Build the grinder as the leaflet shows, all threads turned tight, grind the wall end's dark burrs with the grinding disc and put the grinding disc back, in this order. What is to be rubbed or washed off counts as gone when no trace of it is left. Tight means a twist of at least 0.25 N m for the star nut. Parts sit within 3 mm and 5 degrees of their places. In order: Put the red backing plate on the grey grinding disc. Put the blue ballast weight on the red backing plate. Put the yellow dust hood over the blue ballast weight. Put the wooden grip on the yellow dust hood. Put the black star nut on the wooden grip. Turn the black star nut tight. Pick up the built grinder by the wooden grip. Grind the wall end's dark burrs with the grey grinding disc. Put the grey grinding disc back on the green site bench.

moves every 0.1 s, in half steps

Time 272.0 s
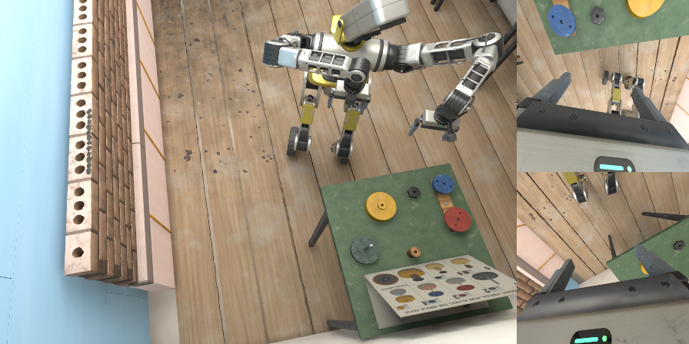C568 R573773427500600500598500482110e508732456 L646782402500600500402500517110e688733460

hold
R500494500 L500494500
R500480500e500482500 L500480500e500482500
R500464500e500464500 L500464500e500464500
R500454500e500454500 L500454500e500454500
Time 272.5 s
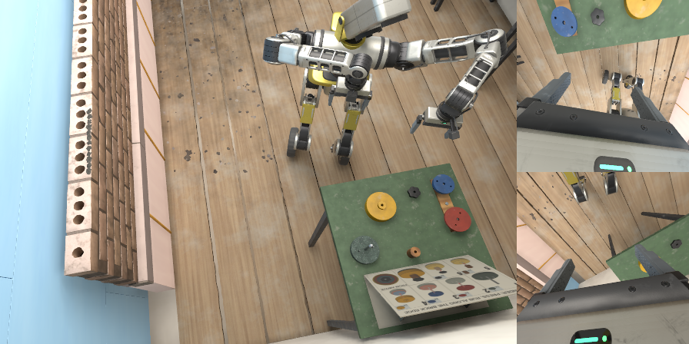C568 R573768427500600500598500483110e508728456 L646776402500600500402500517110e688730460

R500454500e502454501 L500452500e500454500
R500458500e500456500 L500456500e500456500
R500470500e498464499 L500472500e503464499
L500490500
hold
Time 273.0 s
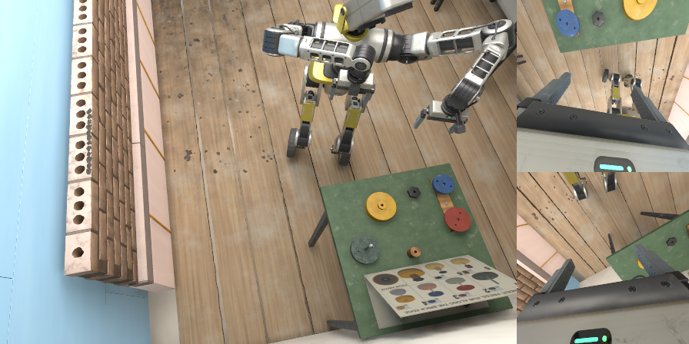C568 R573760427500600500598500483110e508718456 L646768402500600500402500517110e688720460

L500500500
hold
hold
B500500499
B501500491
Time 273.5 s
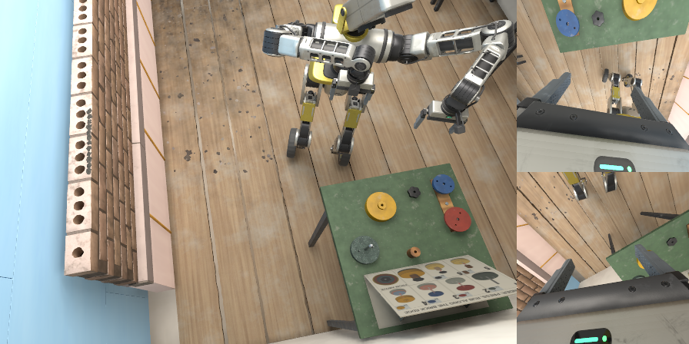C568 R572760427500600500598500482110e508718456 L646768402500600500402500518110e688720460

B504500476
L498500499 B506500460
R496500498 L497500497 B508500447
L496500498 B510499438
B511499432
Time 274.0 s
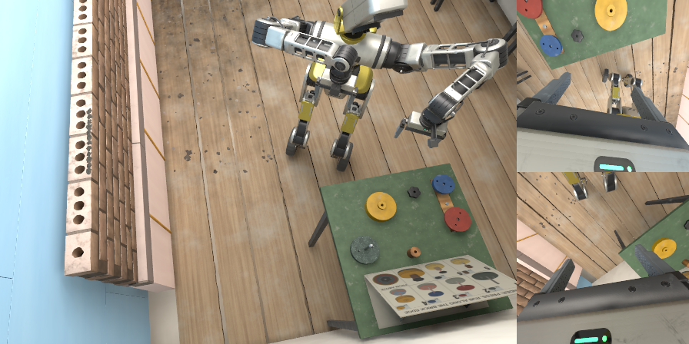C568 R556760427500600500594500465110e499718466 L624768389500600500406500535110e678720441

B511499430
B510500432
B510500438
B508500448
B506499461
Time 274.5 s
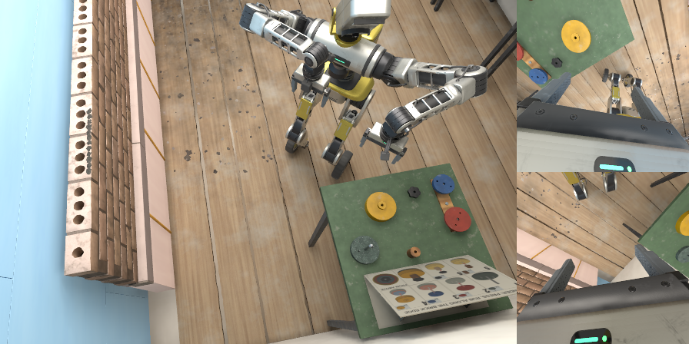C568 R536760431500600500583500444110e489718482 L593768378500600500417500556110e657720416

L502500501 B504499475
B503500490
R503500499 L504500500 B507500499
B518500501
B532500500
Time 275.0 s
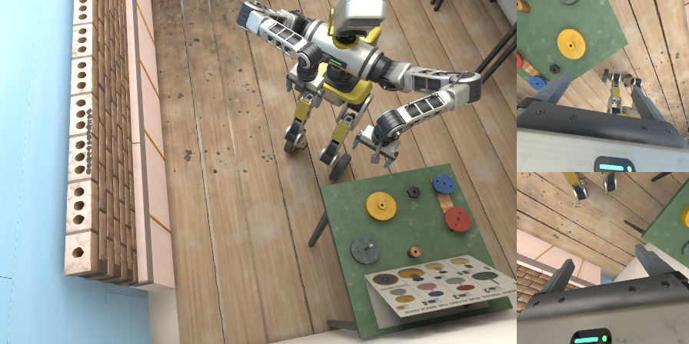C568 R531760428500600500581500442110e485718483 L587768374500600500419500558110e650720409

B544500500
B553500500
B559500500
B562500499
B563500499
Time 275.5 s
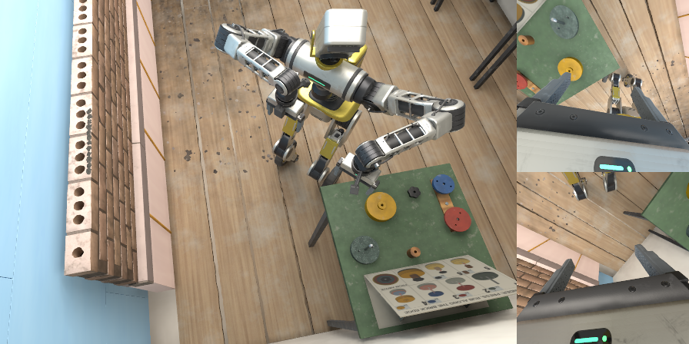C568 R513760403500600500581500442110e469718460 L569768349500600500419500558110e634720386

B562500499
B558500500
B551500500
B541500500
B530500500
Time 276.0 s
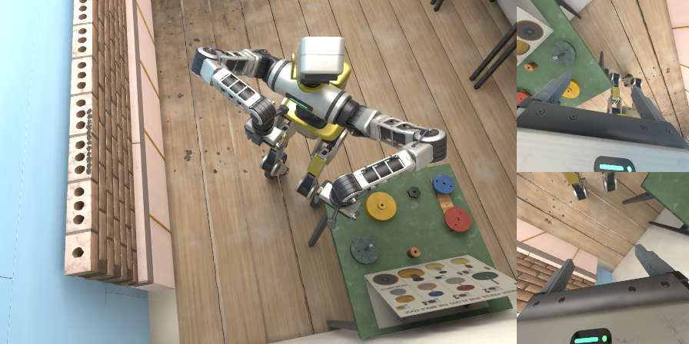C568 R497760381500600500581500442110e452718436 L553768327500600500419500558110e616720362

B518500500
B506500501
B500500508
B499500520
B501500533
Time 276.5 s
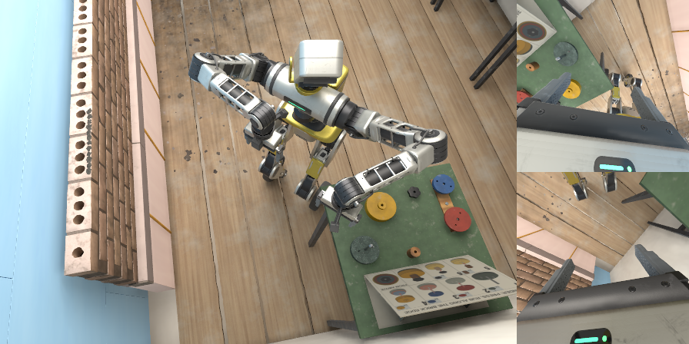C568 R498760377500600500584500445110e449718430 L556768324500600500416500555110e616720360

L502502496 B502500544
R501500498 L503500499 B502500554
B501500563
B501500569
R502500501 L502500501 B502500574
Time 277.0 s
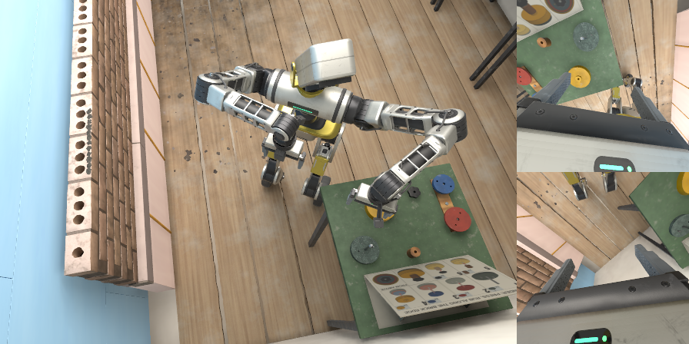C568 R515760367500600500594500465110e455718410 L583768330500600500406500535110e633720377

B502500576
B502500577
B502500575
B501500571
B501500564
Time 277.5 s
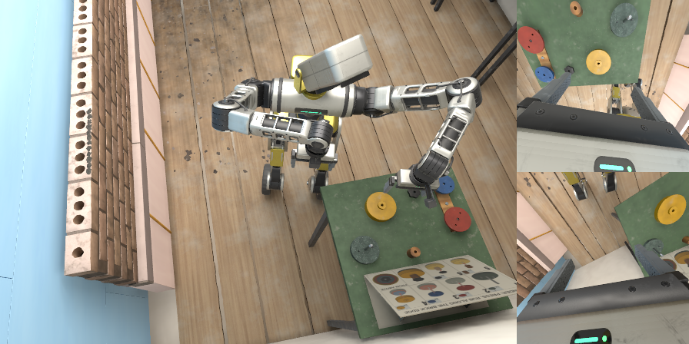C568 R539760362500600500600500493110e470718386 L615768345500600500400500507110e650720404

B501500556
B501500547
L498500499 B501500537
L498500499 B501500525
R498500499 B500500512
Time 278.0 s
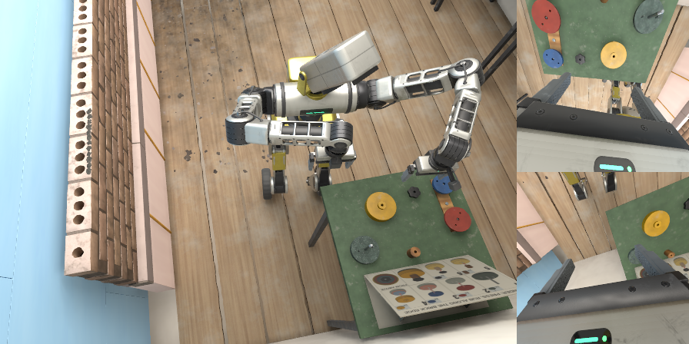C568 R551760362500600500600500507110e481718374 L628768355500600500400500493110e655720422

L497500497
hold
hold
R500500500
hold
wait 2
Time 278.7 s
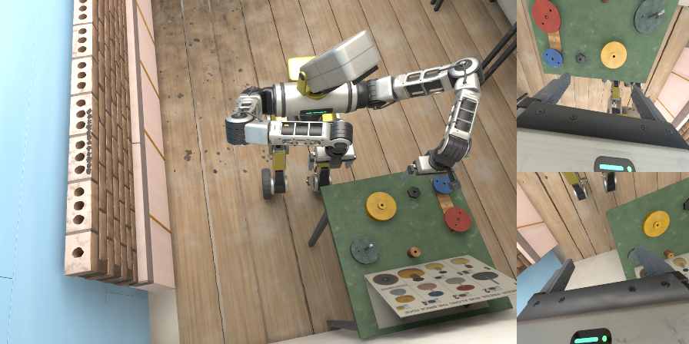C568 R551760362500600500600500507110e481718374 L628768355500600500400500493110e655720422

L503500497498500499500
L508500492494498499500
L515500485490496498500
L525498478486492498500
L532496473482490496500e506502516
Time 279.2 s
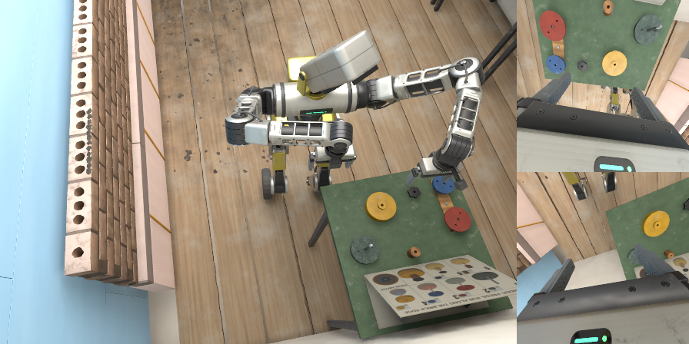C568 R551760362500600500600500507110e481718374 L632768352502600491401501489110e656721423

L541496468476490496500e506502520
L550494461472490494500e510506522
L559490456468488492500e512510523
L567484453465488491500e513512525
L574480452461488489500e515514531
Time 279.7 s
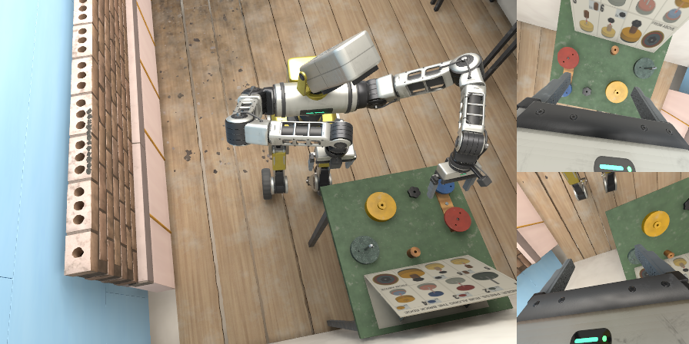C568 R551760362500600500600500507110e481718374 L648765340510593464403502478110e658723429

L582474453457488488500e517516531
L588468454454490486500e518520534
L589464457452492485500e518524534
L590458461451494483500e518528534
L588454465451498478500e518532532
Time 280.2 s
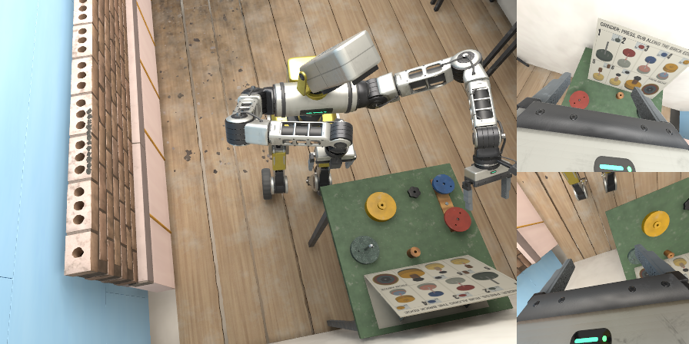C568 R551760362500600500600500507110e481718374 L669757330524570433405504469110e663728438

L582452469451502478500e517534530
L573450473450504475500e518538528
L562448479451508472500e519542526
L547450484453514468500e518546523
L527452488455520464500e515546520
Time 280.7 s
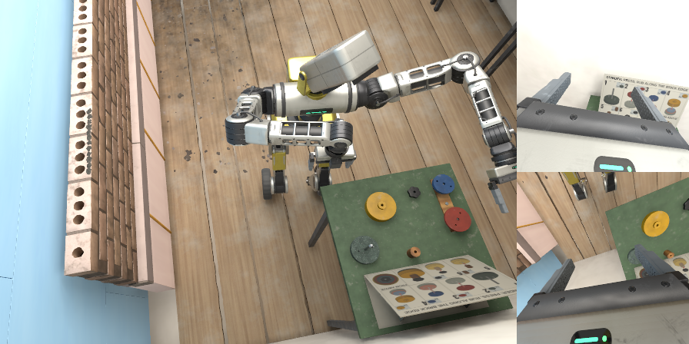C568 R551760362500600500600500507110e481718374 L688742323529522407405516474110e668739445

L509456491461524461500e513544515
L489462495467526457500e513546510
L475470498470528454500e513546506
L461478500475530452500
L452488500481530450500
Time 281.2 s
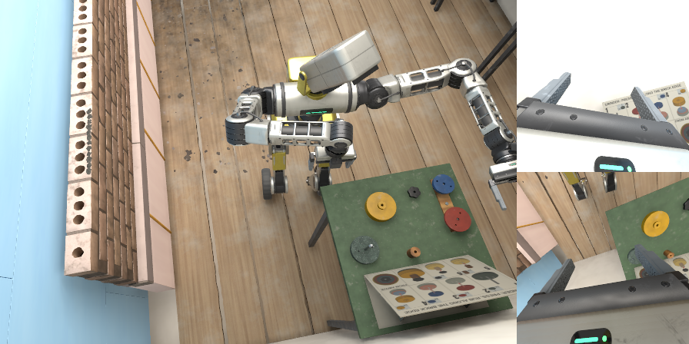C568 R551760362500600500600500507110e481718374 L684734322508489401412545488110e671750447

L445498502484530447500e508538492
L439512504489530445500e507534490
L437526505494530445500e506532492
L438538505498530445500e505528489
L439552504503530444500e504524486
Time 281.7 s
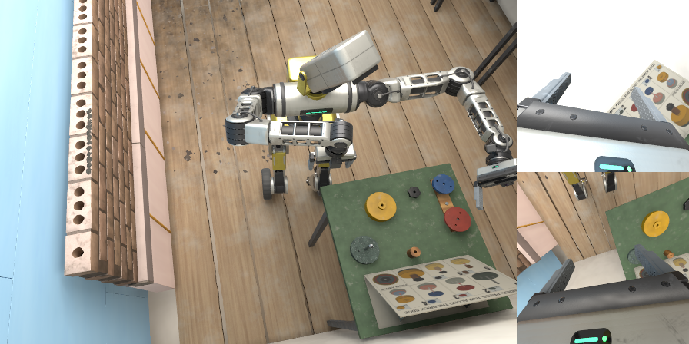C568 R551760362500600500600500507110e481718374 L666740323469488406449586506110e673759445

L444566503508528442500e505522485
L450576504510528443500e504522482
L458584505514526445500e504518480
L468588508518524445500
L481590509521522444500
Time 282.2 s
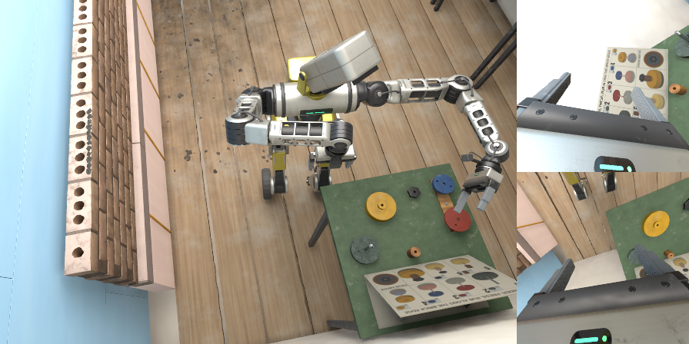C568 R551760362500600500600500507110e481718374 L655759324449518416497597522110e673764441

L494592508523518444500
L507588510524516447500e500512476
Re498498499 L517582512525512448500e499504478
L527576514527510449500e499504478
Re500502500 L537566514526506450500e499502478
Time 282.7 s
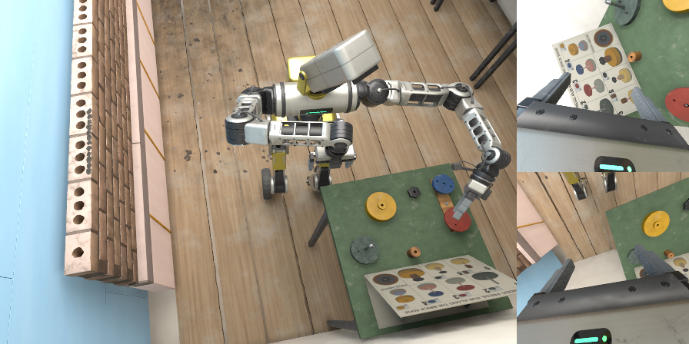C568 R551760362500600500600500507110e481718374 L658784328460563434551576542110e673767434

L544558515526504452500e500502476
L548544515524502456500e500500480
L550538516523498458500e498498479
Re500500500 L553526515522496460500e497494481
L553518515521496463500
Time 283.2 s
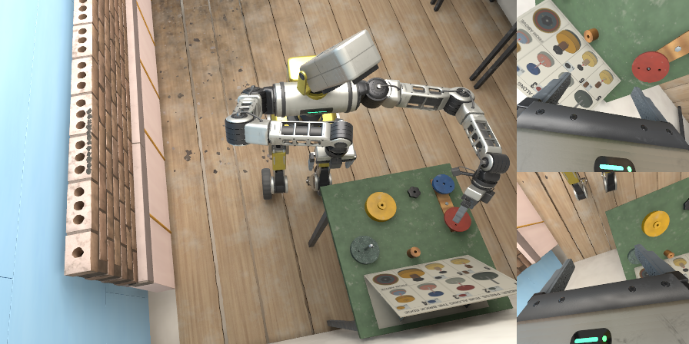C568 R551760362500600500600500507110e481718374 L672794332491586450574540555110e673766429

L553510515517494466500
L547506517516492470500
L542498514515492472500
L538496513513494475500
Re500502500 L535494511512494479500e499490493
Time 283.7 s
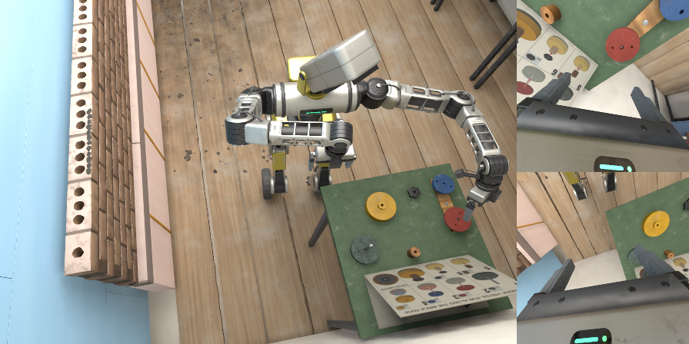C568 R551760362500600500600500507110e481718374 L683795335515591462577513563110e672766425

L528492510508494482500
L523492508506494485500
L516496507505496489500
L511496505503498493500
hold
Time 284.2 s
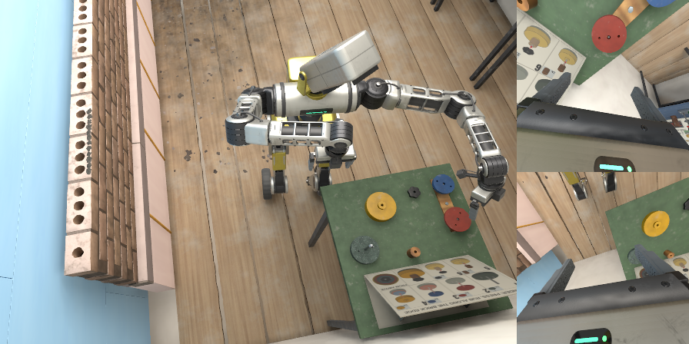C568 R551760362500600500600500507110e481718374 L688793338528591469575500566110e672764424

hold
L501514498
L501534498
L502562501
L500584500
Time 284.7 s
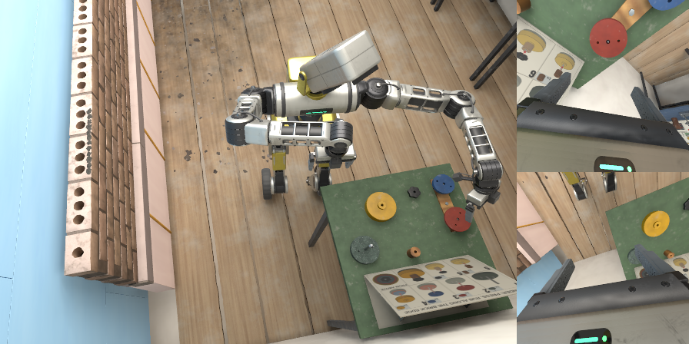C568 R551760362500600500600500507110e481718374 L689803337528591469575500566110e672766425

L499594502
L499590502
L500570500
L500544500
L500520500
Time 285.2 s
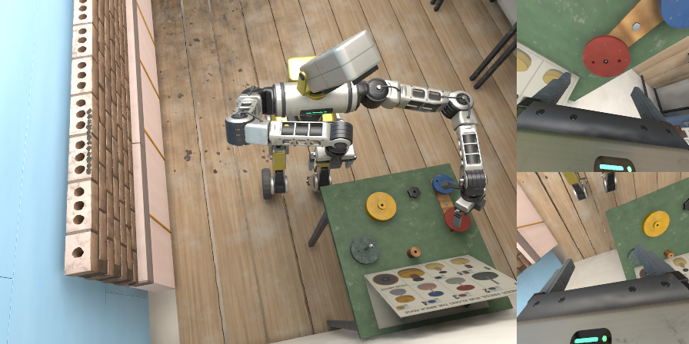C568 R551760362500600500600500507110e481718374 L689821337528591469575500566110e672769427

hold
L500500500
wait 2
L500508500
L500520500
L500538500500498500500
L500550500
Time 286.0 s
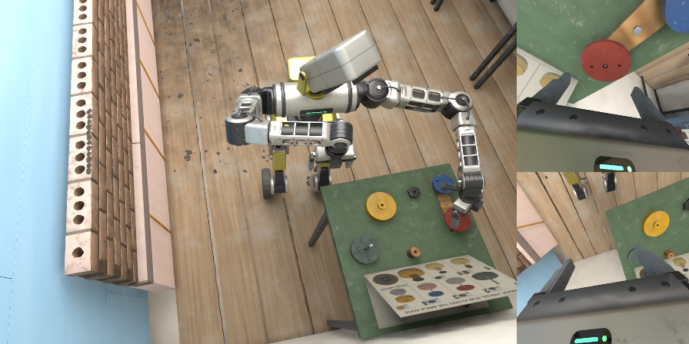C568 R551760362500600500600500507110e481718374 L689826337528591469575500567110e672770426

L500554500
L498546499
L498530499
L500516500
L500506500
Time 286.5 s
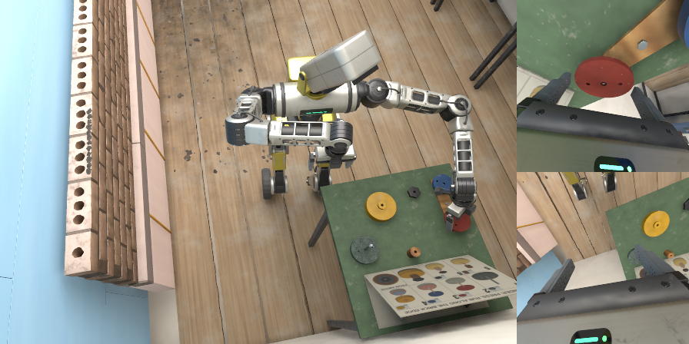C568 R551760362500600500600500507110e481718374 L688836337528591469574500567110e672772425

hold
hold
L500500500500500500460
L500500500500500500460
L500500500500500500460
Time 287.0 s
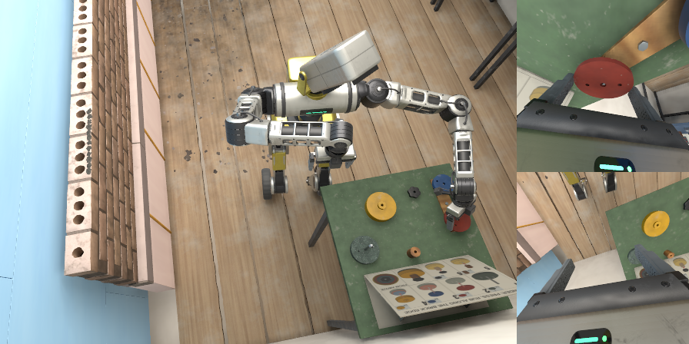C568 R551760362500600500600500507110e481718374 L688836337528591469574500567099e672772425

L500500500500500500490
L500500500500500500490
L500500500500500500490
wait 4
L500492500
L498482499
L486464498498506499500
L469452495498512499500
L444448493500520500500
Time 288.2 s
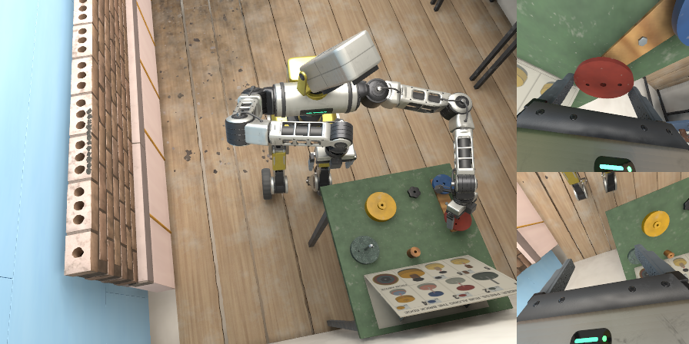C568 R551760362500600500600500507110e481718374 L685830337527590467577500563100e672770427

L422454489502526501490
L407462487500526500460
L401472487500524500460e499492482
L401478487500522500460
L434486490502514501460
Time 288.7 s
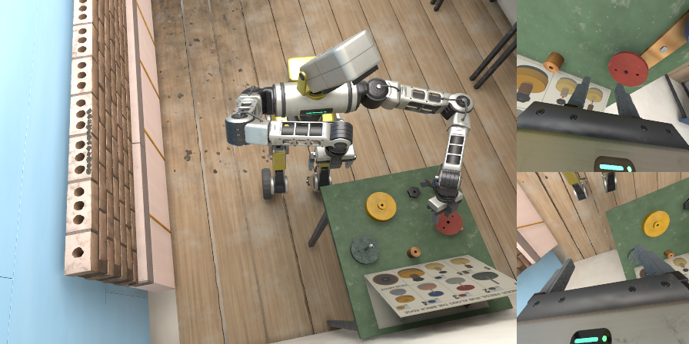C568 R551760362500600500600500507110e481718374 L664820334520590462589500546046e672769423

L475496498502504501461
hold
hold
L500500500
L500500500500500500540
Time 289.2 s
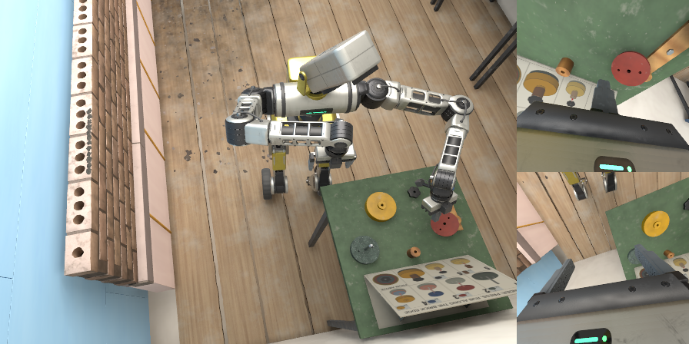C568 R551760362500600500600500507110e481718374 L658819333518591462590500543000e671769422

L500500500500500500540
L500500500500500500540
L500500500500500500540
L500500500500500500540
L500500500500500500540
